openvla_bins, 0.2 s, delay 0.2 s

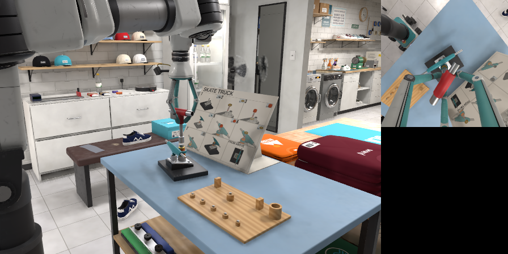R -34 -26 1062, 0 97 26, 63 -20 75, 16, tips 0 -14 200, 12 7 199, -12 7 199. Base. Camera 437, 0 -97 -25

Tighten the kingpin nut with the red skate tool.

129 132 129 128 127 126 1 128 128 128 128 128 128 128 128 128 128 128 128
